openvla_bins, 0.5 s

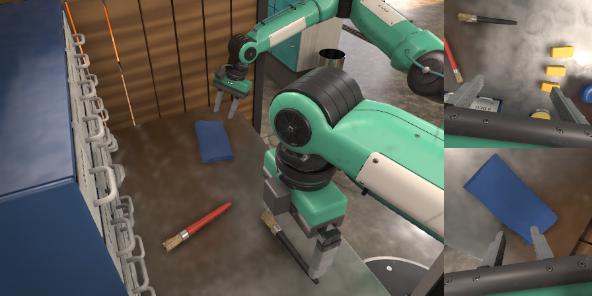R 6 -119 1044, -26 82 51, -88 -42 22, 42. L 100 121 458, 3 76 65, 38 59 -71, 110. Camera 673, -3 -76 -65

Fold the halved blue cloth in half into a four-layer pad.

103 114 148 102 246 153 108 128 128 128 128 128 128 255
